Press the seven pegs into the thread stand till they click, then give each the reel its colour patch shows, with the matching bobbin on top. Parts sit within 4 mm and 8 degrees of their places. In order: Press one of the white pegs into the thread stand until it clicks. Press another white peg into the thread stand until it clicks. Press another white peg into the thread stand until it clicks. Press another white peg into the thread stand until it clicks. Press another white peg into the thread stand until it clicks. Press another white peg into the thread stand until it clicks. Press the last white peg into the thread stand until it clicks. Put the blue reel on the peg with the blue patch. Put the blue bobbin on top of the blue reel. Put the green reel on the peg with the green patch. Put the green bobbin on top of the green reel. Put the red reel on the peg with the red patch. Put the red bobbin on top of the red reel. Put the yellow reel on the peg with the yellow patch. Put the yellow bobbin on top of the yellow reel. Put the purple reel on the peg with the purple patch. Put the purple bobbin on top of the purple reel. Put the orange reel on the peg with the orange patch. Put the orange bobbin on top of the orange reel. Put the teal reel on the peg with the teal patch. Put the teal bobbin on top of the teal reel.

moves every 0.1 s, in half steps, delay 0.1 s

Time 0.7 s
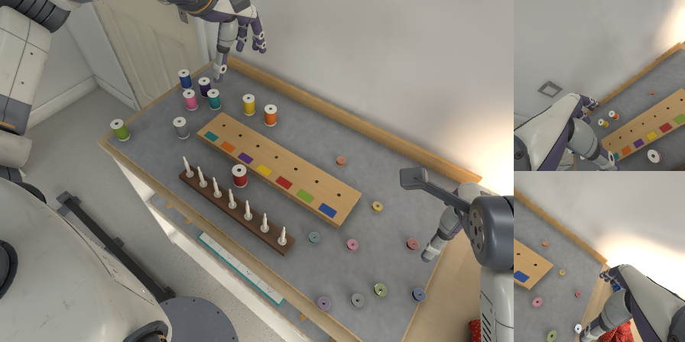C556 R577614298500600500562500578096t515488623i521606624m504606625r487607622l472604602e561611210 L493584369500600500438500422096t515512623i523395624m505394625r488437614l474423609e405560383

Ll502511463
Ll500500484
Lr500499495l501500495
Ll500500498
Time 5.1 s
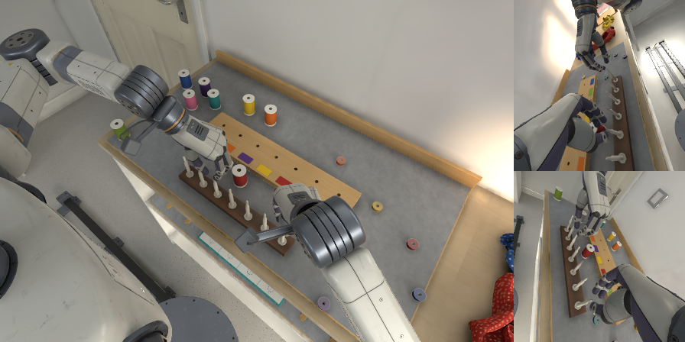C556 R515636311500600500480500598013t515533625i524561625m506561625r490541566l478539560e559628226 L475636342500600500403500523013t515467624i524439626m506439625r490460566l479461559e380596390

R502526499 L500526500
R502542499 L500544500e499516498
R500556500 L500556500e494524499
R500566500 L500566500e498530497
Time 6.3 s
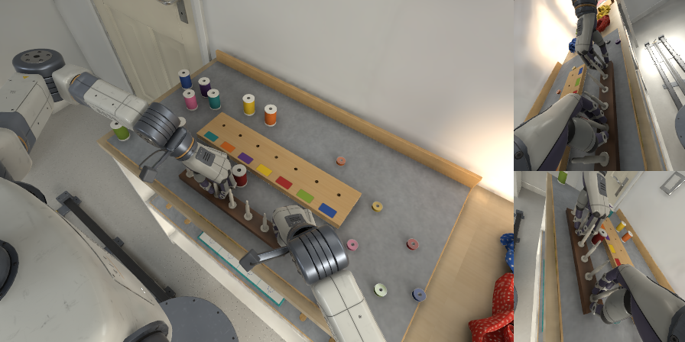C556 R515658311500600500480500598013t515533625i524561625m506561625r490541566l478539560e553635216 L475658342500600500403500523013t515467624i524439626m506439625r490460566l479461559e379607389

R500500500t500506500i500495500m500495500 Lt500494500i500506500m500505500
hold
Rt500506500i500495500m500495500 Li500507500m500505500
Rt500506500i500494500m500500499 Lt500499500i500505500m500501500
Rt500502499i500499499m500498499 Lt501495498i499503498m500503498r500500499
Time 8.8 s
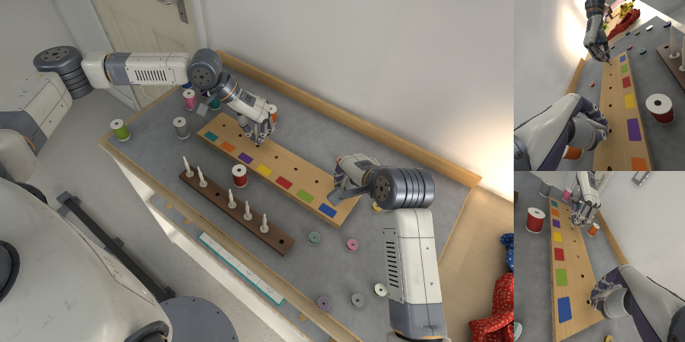C556 R551651340500600508480492598001t515539625i524556626m506553624r490541560l478541554e557634237 L500651380509600499403509524005t515463624i524445625m507442625r490458559l478459554e391606390

Ri499496499 Lm500502500
R501504502499502498500 L503504501503500501500
R499510503497502495500 L504510499505500504500
R499516503496500493500 L504514499i499503499
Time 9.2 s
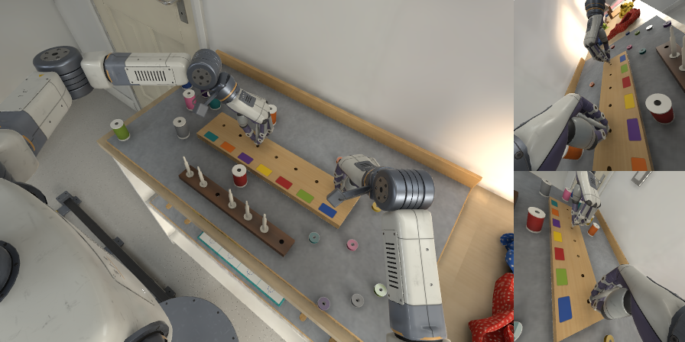C556 R551651339500600508480492598001t515538625i524556626m506553624r490541560l479541554e557634236 L500651380509600499403508524002t514462624i524444626m507445625r490458560l479460555e391606390

R499520503 L502518499502500503500
R501524502 L500522500
R500528500 L500526500e502504499
R500534500 L500532500
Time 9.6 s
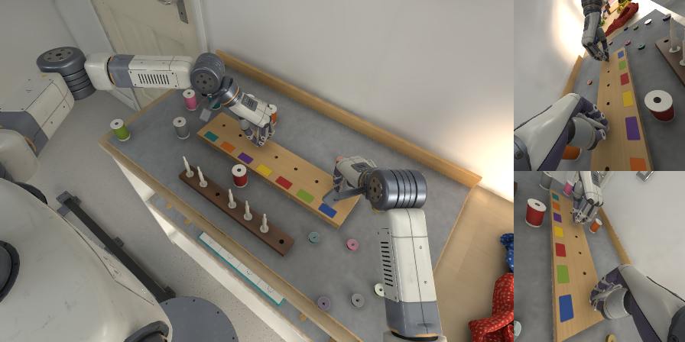C556 R551654340503600507480494598001t515538625i523556626m506553624r490541560l479541554e556635237 L500654380507600502403506524002t514462624i524445626m507445625r490458560l479460555e393607390

R503538501 L501538502t501496499i500503499m499501499
R503542501 L501540502t502496499
R503536501t501505499i500497499 L501534502t502495499r500500499l500500499
R503528501t502506498r500500499 L501526502i499503499
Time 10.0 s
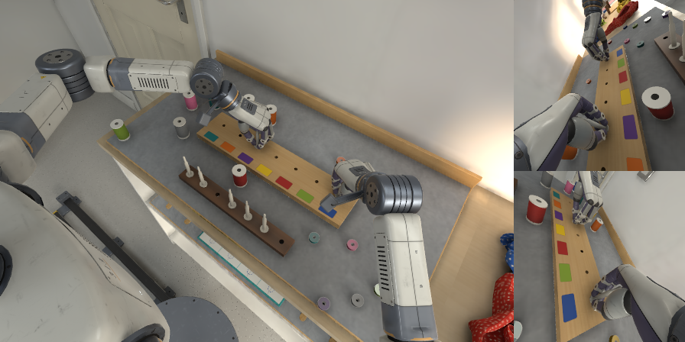C556 R551656340504600508480493598001t514538624i523555626m506553624r490541560l479541554e555636236 L500656380508600502403507524001t514462624i524445625m506446624r490458560l479460555e393607390

R504514502 L501512502
R504504502 L501504502
R501500502 L501498502
R500498500 L501496502
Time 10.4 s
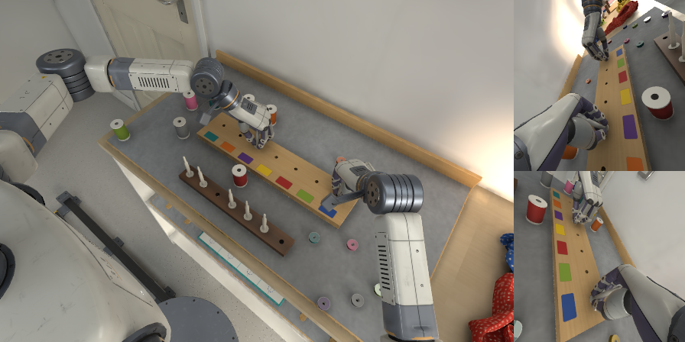C556 R551656340503600507480494598000t515539624i524556626m506553624r490541560l479541554e556636236 L500656380507600502403506524001t514462624i524445626m506446624r490458559l479460554e393607390

R500498500
Rt501505499 Lm501500501
Rt500504499i499497499m500501500 Lt501496499
Ll500500501
Rt500503499i499498499 Lt500497499i500502499
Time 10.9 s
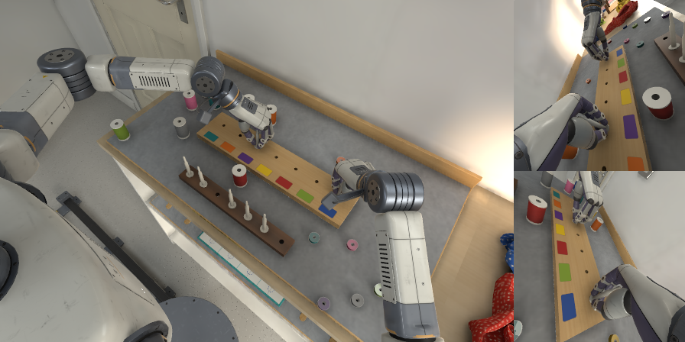C556 R551656340503600506480495598001t514539624i524556626m506554624r490541560l479541554e556636236 L500656380506600501403506524002t514462624i524445626m507446625r490458559l478460554e393607390

R501498502t500501500i500499500m500499500 L502496499t500499500i500501500l501500500
R501496502t500499500i500501500m500501500 Lt500501500i500499500m500499500l500500499
Rt500497500i500503500m500503500 Lt500503500i500496500m500496500
R502494499t500495500i500505500m500505500 L500496500t500504500i500495500m500495500
R500486500 L500486500
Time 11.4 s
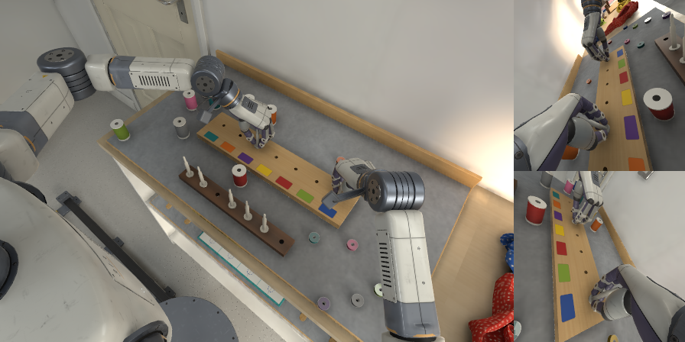C556 R551655340503600506480494598005t514536624i524558626m506555624r490541560l479541554e556635237 L500655380506600502403506524006t514464624i524443626m507444625r490458559l478460554e393607390

R499470498t501497500i500503500m500503501r500500502l500500502 L500472500i500497500r500500502l500500502
R500446500i500501500m500502501 L500452500t501501500m500498500l501501504
R499430498m500502501 L497436499
R493422497i500499500r500500502l500500502 L496426498r500500502l501501504e502462503
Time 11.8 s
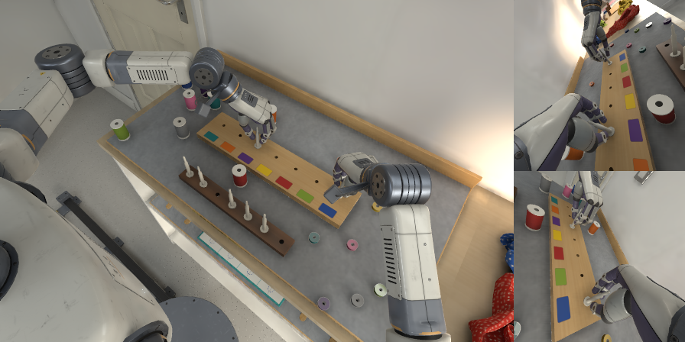C556 R552648340503600506480494598013t515533624i524562626m506559625r490541561l479541556e557633238 L500649380506600501403506524013t515467625i524439626m507440625r490458561l478461556e393605390

R483428492498498501500m500501500 L490428492498498501500r500500502l500500502e492460503
R463444484498496501500m500501500r500500502 L477440479r500500502
R442462473497494502500r500500502l500500501 L458458465499496503500r500500502l500500501
R418478463496492501500 L440476448501496504500
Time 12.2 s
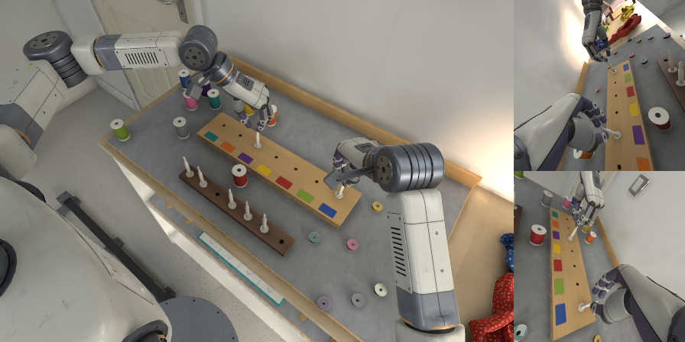C556 R547636338503600506478495598013t515533624i524561626m506561625r490541564l478540557e559628241 L497636377506600501403506523013t515467624i524439626m507440625r490458564l478461559e391598391

R407488456496490501500r500500502l500499501 L427486440499494506500r500501501
R397496452496488501500r500499501 L420494433498494504500r500501501
R397498452495488503500 L419496431498494504500
R398498454495488503500r500499501l501500501 L421498430499494506500r500501501e439488490
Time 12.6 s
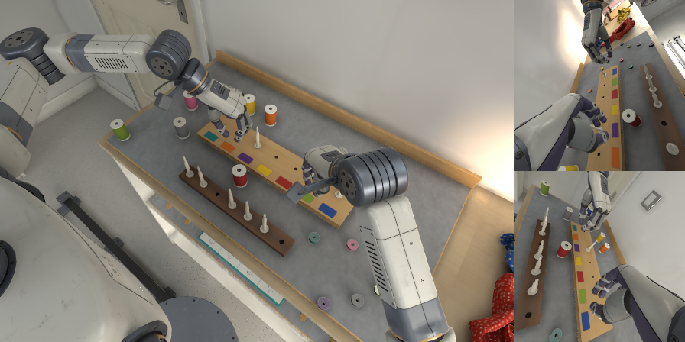C556 R529633329502600503472497596013t515533624i524561626m506561625r490541566l478540559e559628239 L483633366504600501402503519013t515467625i524439626m507440625r490459565l479461559e380596390

R402500456495488503500l501500501 L425500432499494506500e441486486
R413504459497490502500 L433506441498496504500
R427510464497492502500 L444512451498498504500
R450516478 L462516467
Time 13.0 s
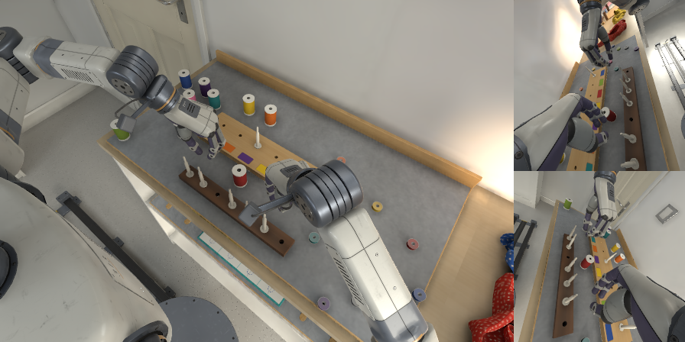C556 R511633321501600501465499594013t515533624i524561626m506561625r490540566l479540559e559629241 L469634353501600500401501516013t515467625i524439626m507440625r490460566l479461559e369594387

R471520488 L478518481
R488514496
L499506498
R500500500500498500500
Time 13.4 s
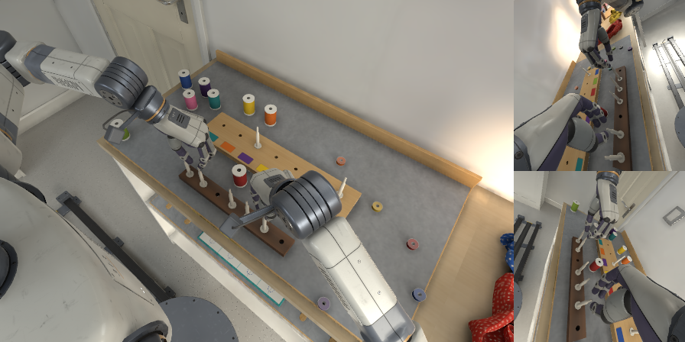C556 R505636318500600500464500593013t515533624i524561626m506561625r490540566l479540559e558631241 L465636350500600500401500515013t515467625i524439626m507440625r490460566l479461559e365595386

hold
hold
R500502500 L500502500
R500512500 L500512500500498500500
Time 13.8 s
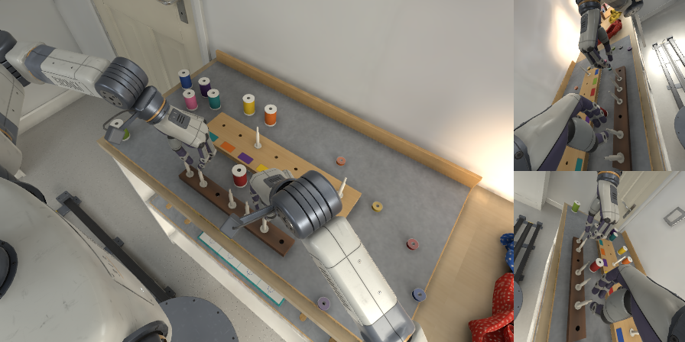C556 R505636318500600500463500593013t515533624i524561626m506561625r490540566l479540559e558631241 L465636350500600500401500515013t515467625i524439626m507440625r490460566l479461559e365595386

R500526500 L500524500
R502544499 L500542500
R502556499 L500556500
R500564500 L500566500
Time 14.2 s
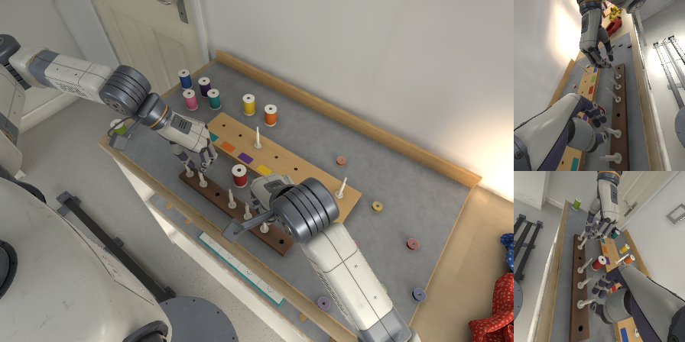C556 R505642318500600500463500593013t515533624i524561626m506561625r490540566l479540559e557633239 L465642350500600500401500515013t515467625i524439626m507440625r490460566l479461559e365597386

R500568500 L500568500
R500562500 L500562500
R500550500 L500550500
R500534500 L500534500
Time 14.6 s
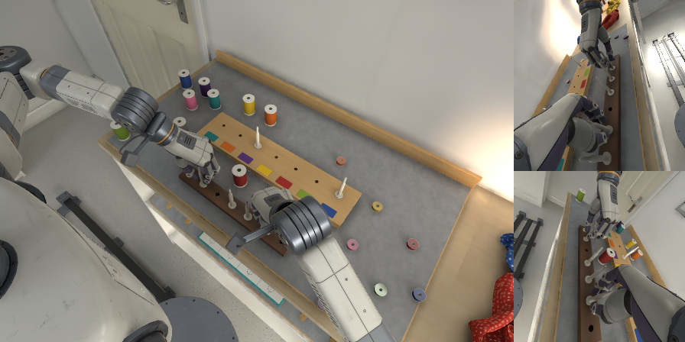C556 R505654318500600500463500593013t515533624i524561626m506561625r490540566l479540559e554638232 L465654350500600500401500515013t515467625i524439626m507440625r490460566l479461559e365603385

R500520500 L500520500
hold
hold
R500500500
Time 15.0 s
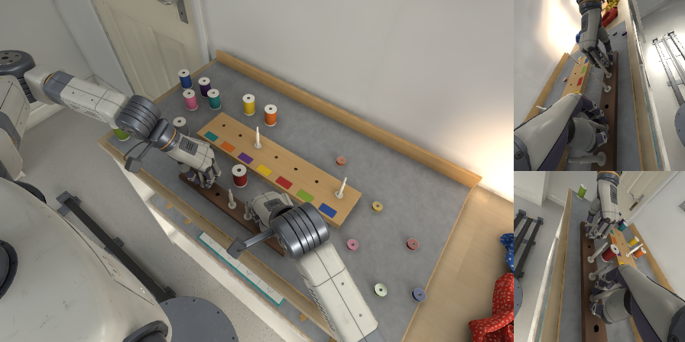C556 R505658318500600500463500593013t515533624i524561626m506561625r490540566l479540559e553640230 L465658350500600500401500515013t515467625i524439626m507440625r490460566l479461559e365605385

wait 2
Rt500505500i500493499m500495500 Lt500495500i500506500m500504501
hold
Rt500505500i500494500m500495500 Lt500495500i499506500m500505500
Rt500505500i499495500m500501500 Lt500499500i499507500m500501500
Rt500503499i499499499m500498499r500500499 Lt500496498i499502499m499503498
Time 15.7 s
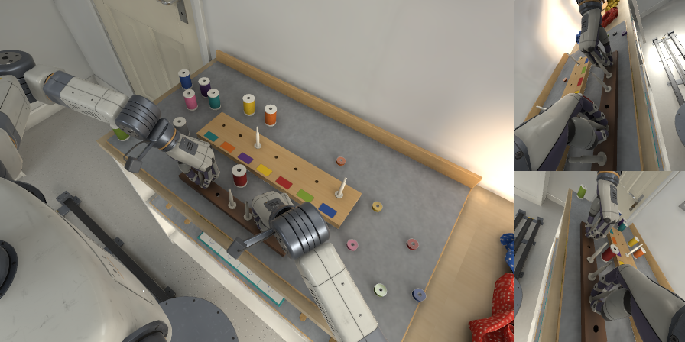C556 R505658318500600500463500593005t515537625i524555626m506557626r490540566l479540559e553640230 L465658350500600500401500515006t515464625i524445626m507442626r490460566l479461559e365605385

Rt501506497i499498498m500497498r500500497l500500498 Lt500493498i499502498m499505498r500500498l501499498
R500492500t501504498 L500490500t501494498i500500498m500504498r500500497
R501474502t501504499i499495499m500497500r500500497l500500497 L500472500t500495499r500500497l501500497e499482503
R511462510r500500497 L504454509t500496499r500500497l500500498e502470503
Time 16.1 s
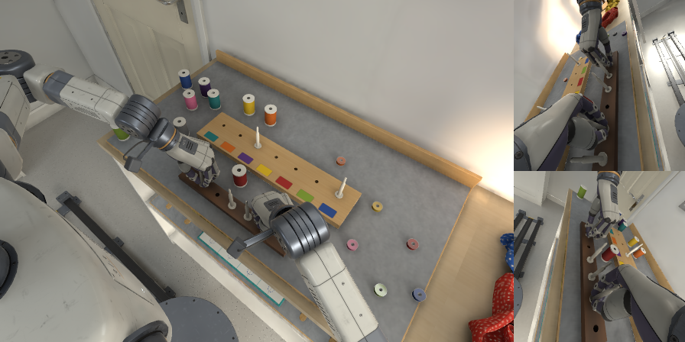C556 R505657318500600500463500593002t515539624i524556625m506555624r490540564l479540558e553640230 L465657350500600500401500515004t515463624i524445625m506442626r490460564l479460558e365605385

R525460524l500500498 L514446525r500499498l500500498
R545470540503500501500 L526452547501500497500
R562480558r499501499 L539464570499500496500
R573488567506502501500 L547480586501500494500
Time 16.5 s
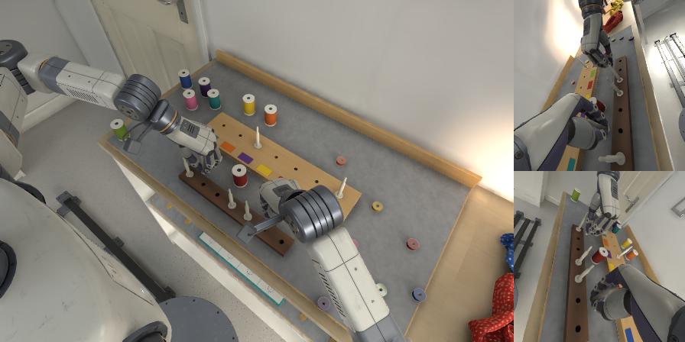C556 R511650323500600501463499593001t515538624i524555626m506553625r491540561l479540555e555637234 L468647356501600500401501515005t515463624i524446625m507442626r490459561l479460555e366600386

R579490573506502501500 L552492595501500494500
R581492574507500500500 L553500597501500494500
R581492574507500500500 L554506598500500493500t500495498r499499499l500499499
R574496569 L551510593e537506509
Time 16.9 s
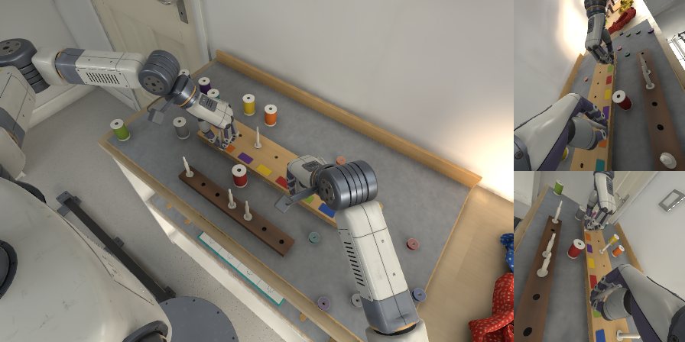C556 R526648337499600505464495593001t515538624i524554626m506553625r490541561l478540555e556635241 L478646374504600500401504515005t515463624i524446625m507442626r490459561l479460555e370600387

R564502558504500499500t501505499 L544514581501500494500t501494498i499502500m499505498r500499498
R549510547t501506498i499495498m500499499r500501499l500501499 L533518562l500500499
R530516528 L522522538t500495499
R516516513 L510518520
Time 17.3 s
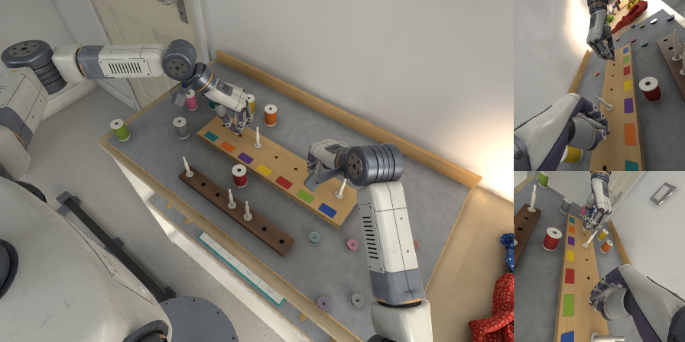C556 R538649348499600507463493593000t514539624i524554626m506553625r490541560l478540555e555634248 L487649388507600500401507515004t516462624i524445625m506442626r490458560l478460554e377602389

R506510506502500499500t502504499 Lt500497499m500504498
R501502502 Lt500497499
L500500500r500500501l501500501
Lm500501500
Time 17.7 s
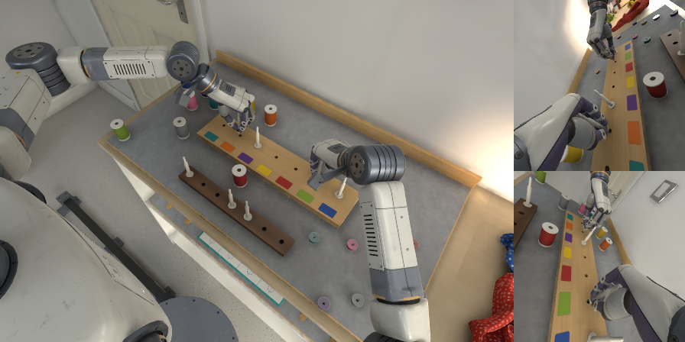C556 R539651350499600507463493593000t514538624i524554626m506553624r490541560l478541554e555635249 L487651390507600501401507515002t515462624i523446625m506445625r490458559l478460554e379603389

R502502499501500502500 L500502500
R503508501504500509500 L500508500496500498500
R503514501505500518500 L498514501493500497500
R503520501504500517500 L498518501493500497500
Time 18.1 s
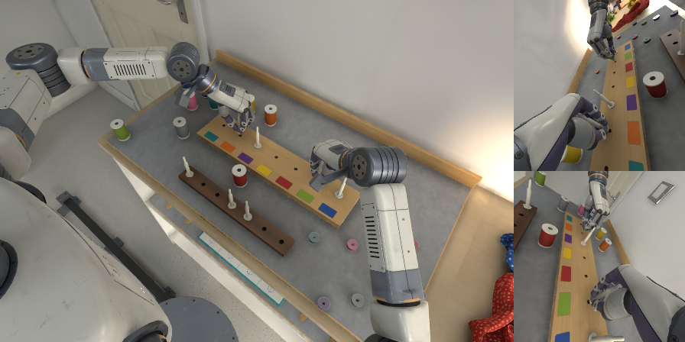C556 R539651350496599509464490593000t514538624i524554626m506553624r490541560l478541554e555635248 L487651390508600499401508515002t515462624i523446625m506444625r490458560l479460555e379603389

R501522502 L500520500
R500524500 L500524500
R499528498 L500528500
R500536500t503505499m500500501 L500536500
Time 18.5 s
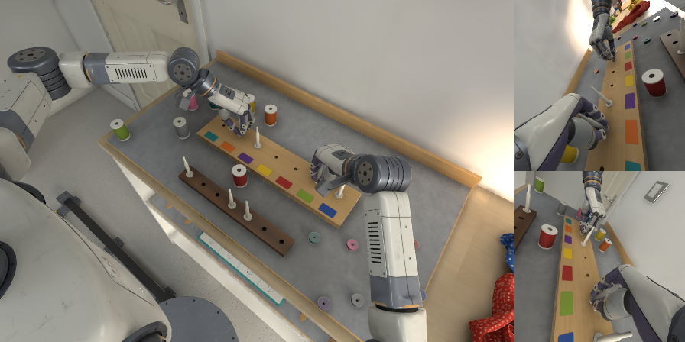C556 R539655349490599511464486592000t514538624i524554625m506553624r490541560l478541554e554638247 L487655390510600497402510515002t515461624i523446625m506444625r490458560l479460555e378605389

R499540503t504506499 L500540500t501496499i500502499
R499540503t501506498i499496499m500500501 L500540500t501495499r500500499l500500499
Rm500499500r500500499l501500499 L499534503m500502500
R501524504m500499500 L499522503
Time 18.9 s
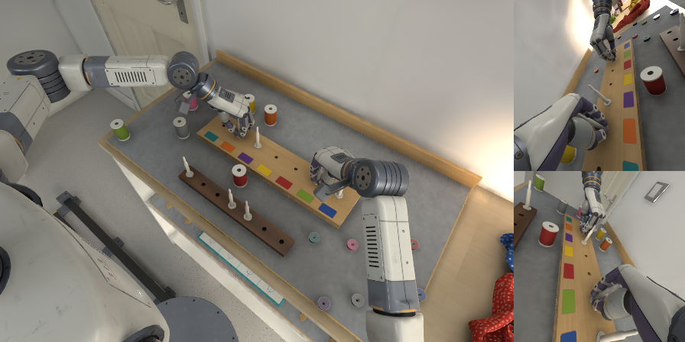C556 R539656349491599512465485592000t514539624i524555626m506553624r490541560l478541554e553639246 L487656389511599498402511514001t515462624i523446625m506445625r490458560l479460554e378607388

R501510504 L501510502
R501502504 L501504502
R499498503 L501498502
Lm500502499
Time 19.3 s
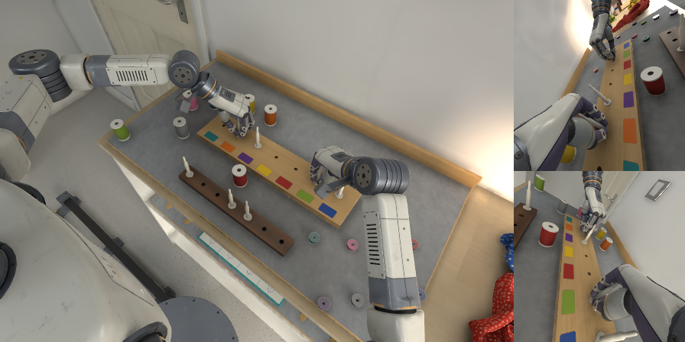C556 R539656350490599510464487593000t514539624i524554626m506553624r490541559l479541554e553638246 L487656390509600497402510515001t515461624i524446625m506445625r490458559l479460554e378607388

Rt501506499
Rt501504499i499497499m500501500 Lt500497499m500501499
Rr500500501l500500501 L500498500
Lr499500501l500500501
Rm500499500
Rt501504499i499498499 Li500501500
R500498500t500501500i500499500m500499500 Lt500499500m500501500r501500500l500500499
R500496500t500499500i500501500m500502500 L500498500t500501500i500499500m500499500r501500499
Rt500497500i500503500m500504500 L500496500t500503500i500497500m500497500
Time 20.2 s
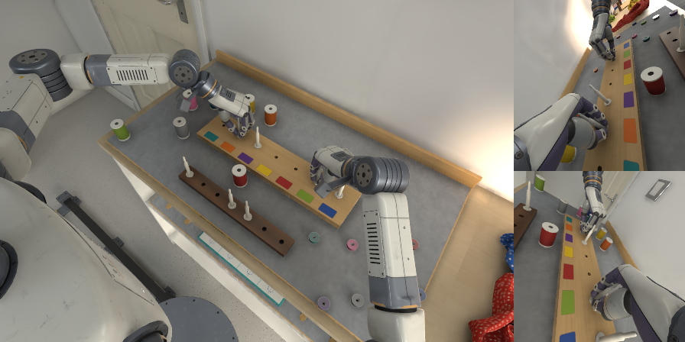C556 R539656350490599510464487593000t514538624i524555626m506553625r490541560l478541555e553638247 L487656390509600497402509515002t515462624i524446625m506445625r490458560l478460555e378606388

R500496500t500495500i500505500m500506500 L500496500t500504500i500495500m500495500
R500486500t501495500i500507499m500506500r500500502l500500502 L500488500e501490502
R500472500t501497500i500504499r500500503 L500476500i500497500r500500502l500500501e499480503
R500450500m500502501r500501503 L500454500t500501500i500498500l500500502e499476503
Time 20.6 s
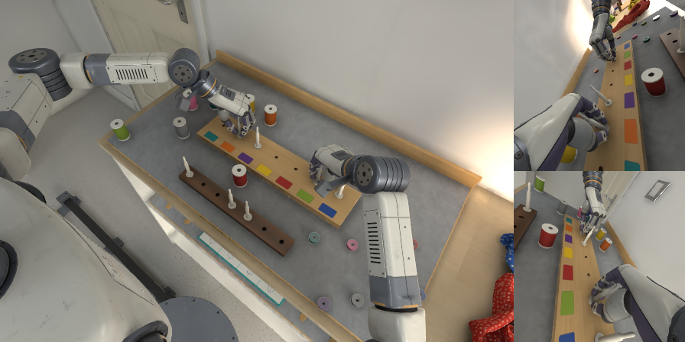C556 R539655350490599510464487592010t514534624i524559626m506558625r490541560l478541555e553638247 L487655390509600497402509515010t515466624i524442625m506441625r491458559l478460554e378606389

R500434500i499500500r500500502l500500502 L499436498t500501500r499500502
R496426498r500500502 L496426498r499500502l500500502
R488434493497500499500 L494426494
R467450483496498498500r500500502 L481440481501498502500r500500502l500500502
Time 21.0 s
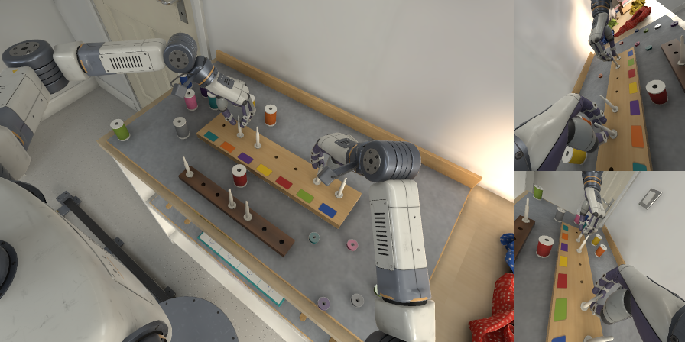C556 R539643350490599510464487593013t515533624i524561625m506561626r490541564l478541558e556633250 L487644389509600497402509515012t515467624i524440625m506440625r490459562l478460556e378601389

R446466473r500499501l501499501 L466456462501494504500m500499500r500500502
R425482458497496495500r500499501 L448474446501492504500r500500502
R411486451496494493500 L435482433501490504500l501500501e440480484
R404490448493494493500l500499501 L427492428502488506500r500501501e433480482
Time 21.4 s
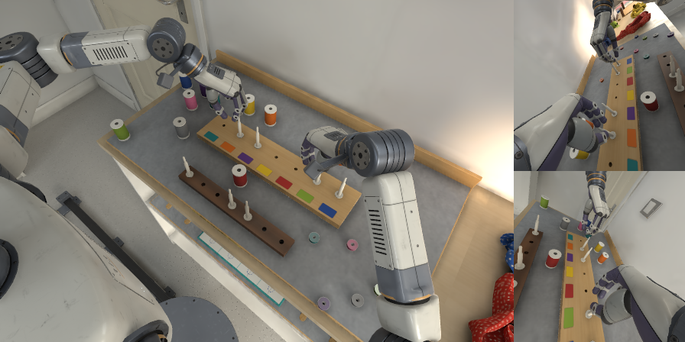C556 R530636345492599508463489592013t515533624i523561625m506561626r490541566l478540559e557631250 L481634383507600498401507512013t515467624i524440625m506439625r490459564l478460558e373597388

R402492449491494494500 L425496425500488507500r500501501
R402494449491494494500 L426500424500488507500l500501501
R404494448493494493500 L429500427500488507500
R413500454494494494500 L437504436502490506500
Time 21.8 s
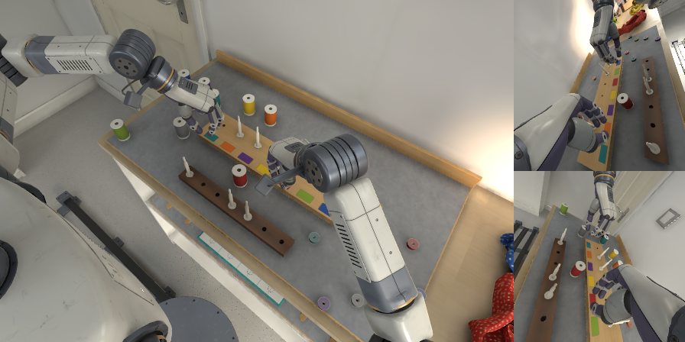C556 R511634335497600503459496591013t515533624i523561625m506561626r490540566l478539560e557630251 L467633369504600499400504504013t515467624i524440625m506439625r490459566l479460559e360594384

R427506462 L448510446501492504500
R449514473497496499500 L466516462
R470518484497498499500 L479520478499498503500
R488514493 L492514491
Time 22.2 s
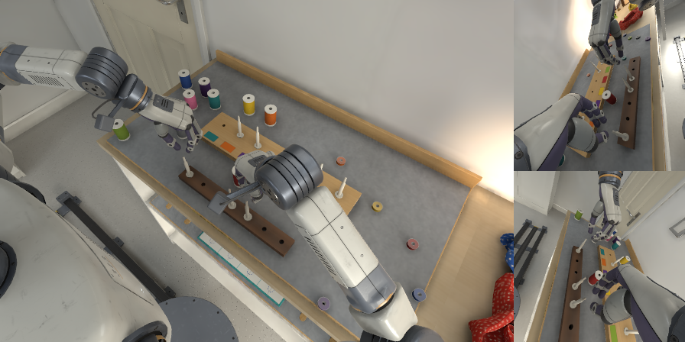C556 R497635327500600501456499590013t515533624i523561625m506561626r490540566l478539560e556631254 L456635358501600500400501498013t515467624i524440625m506439625r490460566l478461559e352594380

hold
R500500500
L500500500
hold
R500506500 L500506500
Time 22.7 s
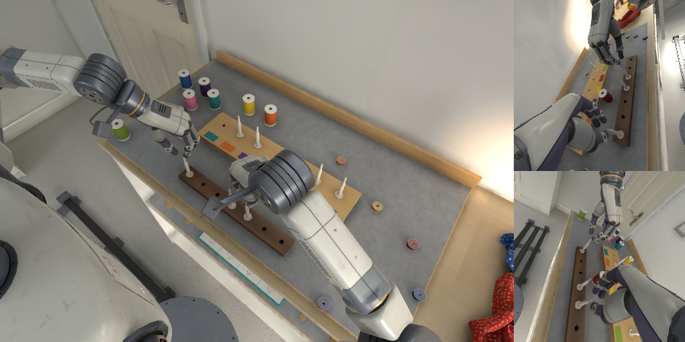C556 R495636326500600500456500590013t515533624i523561625m506561626r490540566l478539560e555632254 L455636357500600500400500498013t515467624i524440625m506439625r490460566l478461559e351594380

R500518500 L500518500
R500534500 L500534500
R500548500 L500550500
R500562500 L500562500
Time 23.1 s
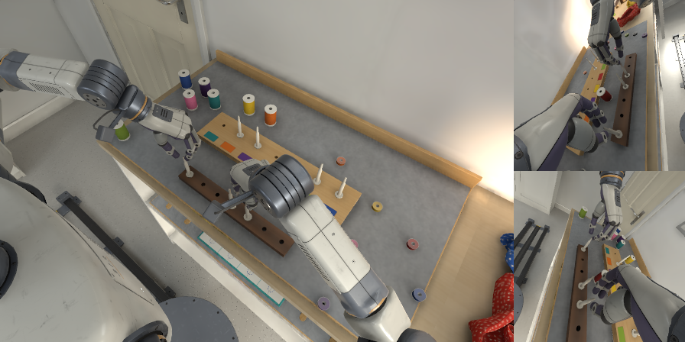C556 R495641326500600500456500590013t515533624i523561625m506561626r490540566l478539560e555633253 L455641357500600500400500498013t515467624i524440625m506439625r490460566l478461559e351596380

R500568500 L500568500
R500566500 L500566500e500514500
R500556500 L500556500
R500542500 L500540500
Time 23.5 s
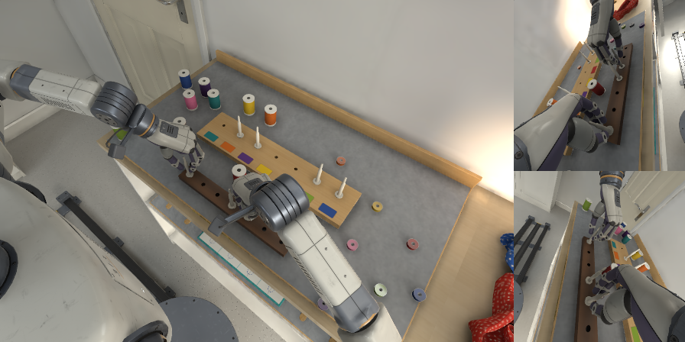C556 R495653326500600500456500590013t515533624i523561625m506561626r490540566l478539560e553639247 L455653357500600500400500498013t515467624i524440625m506439625r490460566l478461559e351599379

R500528500 L500526500
R500514500 L500514500
hold
hold
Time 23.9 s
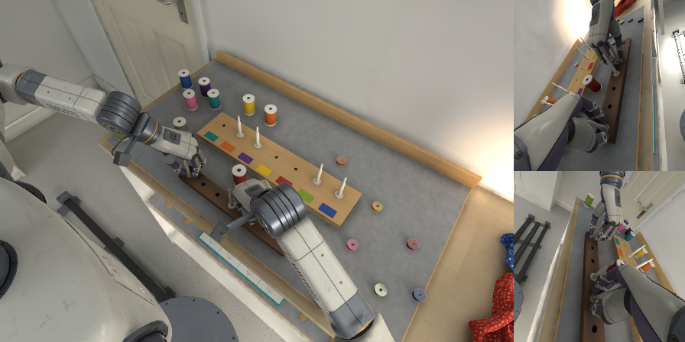C556 R495658326500600500456500590013t515533624i523561625m506560625r490540566l478539560e551642244 L455658357500600500400500498013t515467624i524440625m506439625r490460566l478461559e352601379

Rm500501500
hold
Rt500504500i500496500m500495500 Lt500495500i500505500m500505500
Rm500495500
Rt500504500i500496500m500495500 Lt500495500i500505500m500505500
Rt500504500i500495500m500495500 Lt499500500i500505500m500501500
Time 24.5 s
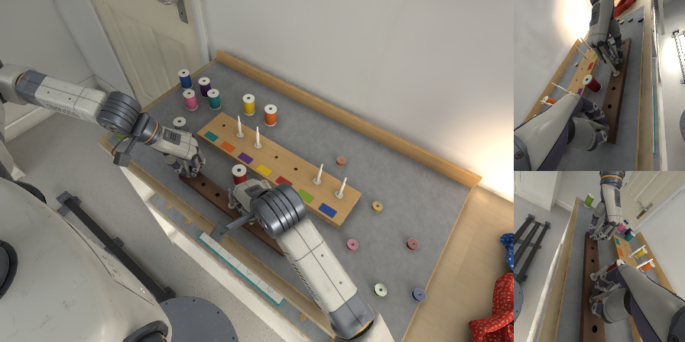C556 R495658326500600500456500590007t515535624i523558625m506557625r490540566l478539560e551642243 L455658357500600500400500498007t515464625i524443625m506442626r490460566l478461559e352601379

Rt500504500m500495500 Li500505500m500500499
Rt500499500i500495500 Lt500496499i499501500m500503499
Rt500503499i500499499m500499499 Lt501493498i499500499m500504499r500500498l501500498
Rt501506498i499498499r500500497l501501498 Lr500500497
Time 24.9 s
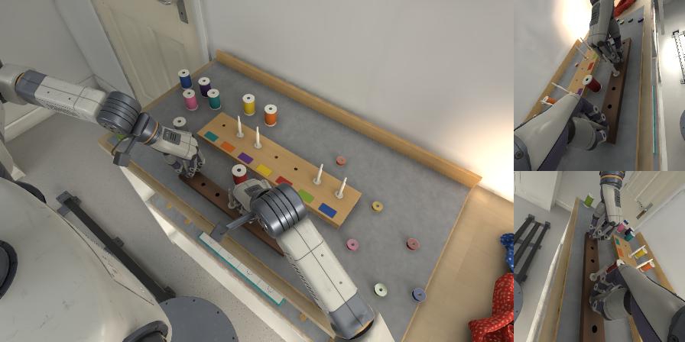C556 R495658326500600500456500590002t515537625i524555626m506553626r490540566l478539560e551642244 L455658357500600500400500498005t515465625i524447626m506442626r490460566l478461559e352601379

R502500499t501507498 L500498500i499502499m500505498l501500497
R503484501t501507498i499497499m500498499r500500497l501500497 L500482500t500495499r500500497
R505466504i499495498m500497499r500500497l500500498 L502466503r500499498l500499498
R515458519502500499500t500505499l500500498 L510460522
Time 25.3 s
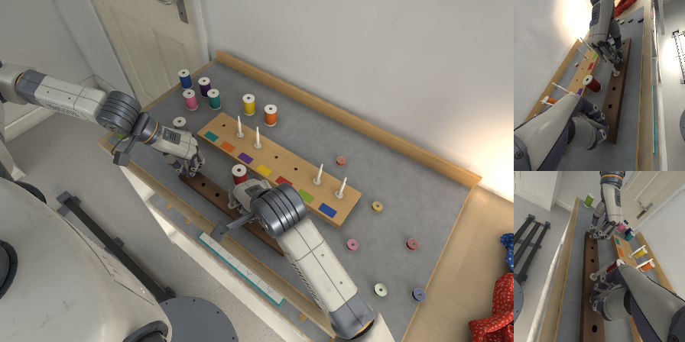C556 R495657326500600500456500590001t515538624i524556626m506553625r490540563l479540557e552641244 L455657357500600500400500498004t515463624i524446625m507442626r490460563l479461556e351601379

R529464534r500501498l500500498 L520466545499500498500
R549476554503500501500 L531476570499500496500
R563484567504500502500t501506498i499497499r500501498l500501498 L539484585
R571490576506500501500 L543490596501500494500
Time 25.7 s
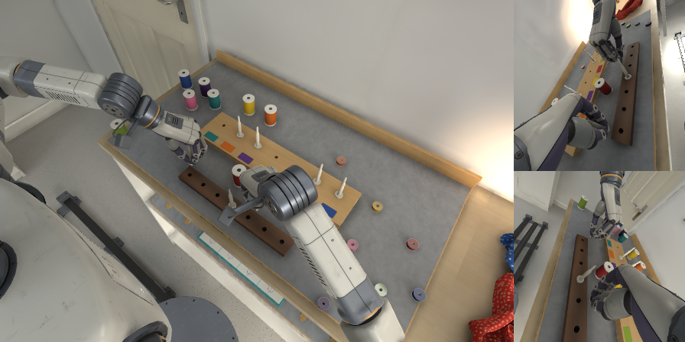C556 R500650331500600501456499590000t515538624i524555625m507552625r490541560l479540555e553638249 L458650364501600500400501498004t515463625i523446625m507442626r490459561l479460555e353599380

R573490579507500500500 L547490598503500493500
R573492579507500500500 L546492599503500493500e537500516
R574492576507500500500 L544494598501500494500i500502499m499506497r500500499e540500517
R565500570506500501500 L539500589501500494500t500494498l500500499e539502515
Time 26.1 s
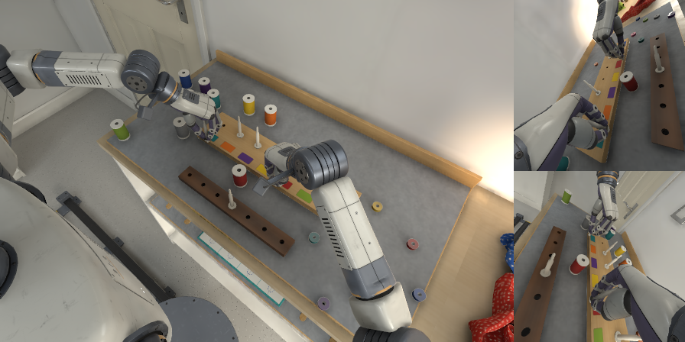C556 R514648346499600504456496590000t515538624i523555625m507552625r490541559l478541554e553635254 L467648383505600501400505498004t515463625i523446625m507442626r490459561l479460555e359599383

R555506559 L535506575501500494500r500499498e535508513
R538514540503500501500 L524514551e525506510
R521514522 L512516530e515508505
R508512509 L505512511t500495499e506506501
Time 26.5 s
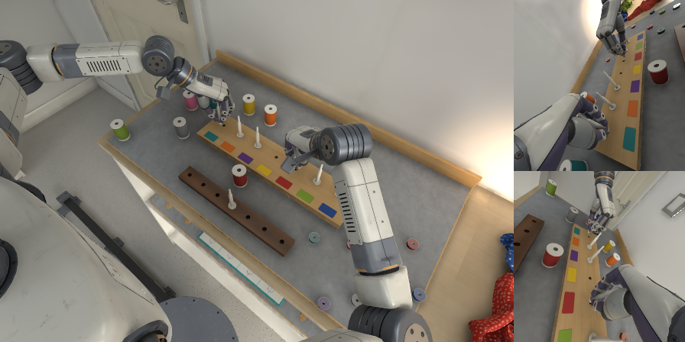C556 R525649358498600507456493589000t515538624i523555625m507552625r490541559l478541553e553633260 L474649398508600501400508498003t515462624i524446625m506442626r490458560l478460554e365600386

R502506503502500499500 Lt500496499i500501500e500502500
L500502500r500500501
hold
Lt501495498m500502499l501500501
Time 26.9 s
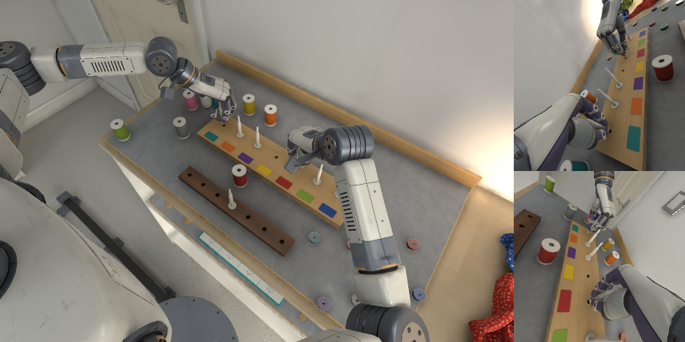C556 R526651359499600508455493589000t515538624i523555625m507552625r490541559l478541553e552634261 L475651399508600501400508498002t515462624i524446625m506444625r490458559l478460554e366601386

hold
hold
R500506500497500502500 L500506500
R499512503495500503500 L500514500
